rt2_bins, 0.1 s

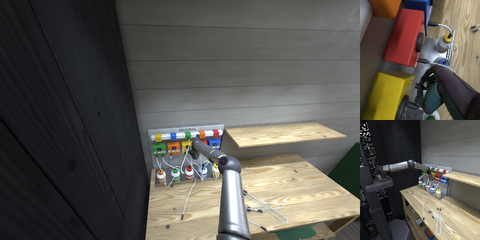R 818 -54 231, 51 54 -67, -5 -76 -64, 1, tips 16 35 106, 18 57 108, 6 45 63, -10 43 56, -22 41 51. Base. Camera 33 141 1008, 87 -11 -47, -13 -99 0

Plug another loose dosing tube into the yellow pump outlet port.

0 129 129 128 128 129 126 255 128 128 128 128 128 128 128 128 128 128 128 128 128 128 128 128 128 128
